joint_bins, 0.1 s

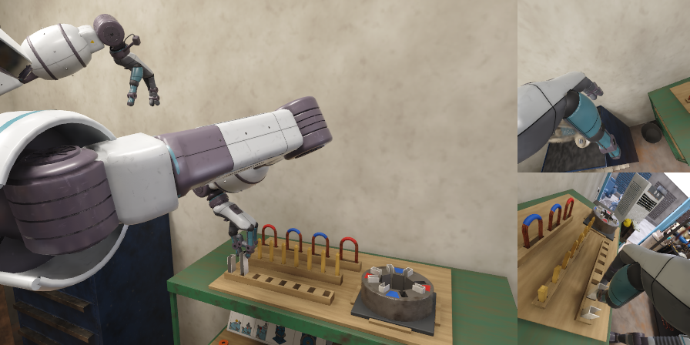R joints -64 147 60 100 88 -101 170, 654 -228 110, 1 0 -100, -28 -96 0, 2, tips 22 41 153, 24 72 155, 8 55 90. L joints 129 41 -80 88 -100 90 -134, 773 179 592, 0 0 -100, -100 0 0, 119, tips 21 14 152, 30 -130 154, 6 -130 154. Torso joints 528. Base. Camera -310 -597 582, 93 30 -20, 30 -95 -3

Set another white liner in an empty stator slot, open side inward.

135 122 124 137 119 130 111 0 128 128 128 128 128 128 128 128 127 128 127 128 128 128 128 128 255 128 128 128 128 128 128 128 128 128 128 128 128 128
